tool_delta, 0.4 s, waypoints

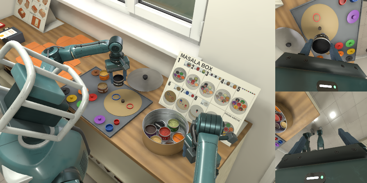R 183 745 439, 0 100 0, 43 0 -90, 110. L -98 876 1015, 0 100 0, -95 0 -31, 55. Base. Camera 1035, 0 69 73, 100 0 0

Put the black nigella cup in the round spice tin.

R500500500 L624425507500500500494
